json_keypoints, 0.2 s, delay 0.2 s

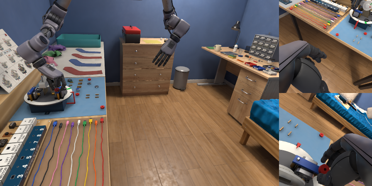R 323 -385 142, 1 -6 -100, 14 99 -6, 23, tips 15 30 124, 23 70 126, 5 67 125, -11 40 66, -27 38 59. L 181 211 269, -53 -26 -81, -77 55 32, 96, tips 15 12 123, 26 -105 124, 5 -106 125, -16 -106 122, -40 -102 103. Base. Camera 1215 -126 568, -87 19 -46, 19 98 5
{"right": {"points": [321.7, -377.5, 262.1, 319.5, -406.5, 143.7, 325.7, -363.7, 141.0], "thumb": [15.0, 30.2, 124.2], "index": [22.5, 69.7, 125.7], "middle": [5.0, 67.3, 125.3], "ring": [-11.3, 40.1, 66.0], "little": [-27.1, 37.6, 59.3]}, "left": {"points": [244.0, 242.5, 365.8, 136.2, 243.0, 287.5, 225.4, 179.0, 250.1], "thumb": [15.0, 12.0, 123.1], "index": [25.9, -105.4, 124.4], "middle": [5.0, -106.2, 125.3], "ring": [-16.1, -106.3, 121.7], "little": [-39.7, -102.0, 103.2]}, "base": [0.0, 0.0, 0.000]}

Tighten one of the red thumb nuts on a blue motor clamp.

{"right": {"points": [317.8, -373.8, 260.6, 312.4, -389.7, 141.3, 330.3, -378.0, 140.8], "thumb": [17.9, 54.3, 115.2], "index": [21.5, 57.8, 121.7], "middle": [5.0, 51.6, 120.1], "ring": [-11.4, 40.1, 60.8], "little": [-27.1, 37.7, 56.0]}, "left": {"points": [243.2, 242.3, 365.4, 135.3, 242.7, 287.3, 224.5, 178.7, 249.8]}, "base": [0.1, -0.1, 0.000]}
